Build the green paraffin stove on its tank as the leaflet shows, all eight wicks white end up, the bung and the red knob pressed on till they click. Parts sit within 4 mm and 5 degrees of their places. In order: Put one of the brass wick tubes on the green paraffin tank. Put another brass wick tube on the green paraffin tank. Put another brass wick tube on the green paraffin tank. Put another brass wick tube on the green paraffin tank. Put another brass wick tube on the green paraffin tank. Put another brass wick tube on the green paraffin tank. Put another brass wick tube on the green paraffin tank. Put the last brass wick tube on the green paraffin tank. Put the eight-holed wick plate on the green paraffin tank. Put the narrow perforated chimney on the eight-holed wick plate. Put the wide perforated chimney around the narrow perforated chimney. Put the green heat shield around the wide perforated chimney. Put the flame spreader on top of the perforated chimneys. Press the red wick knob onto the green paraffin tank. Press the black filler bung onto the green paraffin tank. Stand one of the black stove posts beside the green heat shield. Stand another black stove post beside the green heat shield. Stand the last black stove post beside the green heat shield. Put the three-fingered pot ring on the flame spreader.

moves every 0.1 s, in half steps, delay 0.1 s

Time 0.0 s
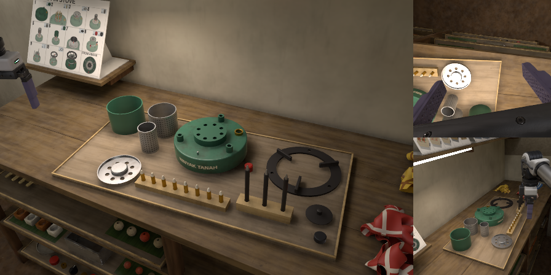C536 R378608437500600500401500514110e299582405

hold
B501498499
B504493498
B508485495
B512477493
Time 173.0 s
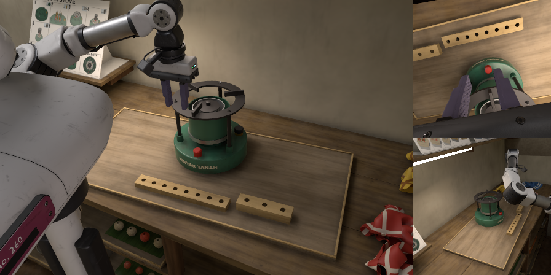C536 R475618445501600501408501539034e390590452

hold
hold
hold
hold
hold
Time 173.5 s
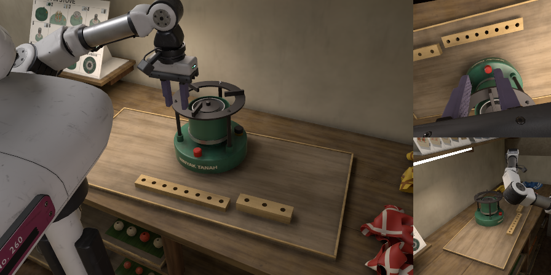C536 R475618445501600501408501539034e390590452

done
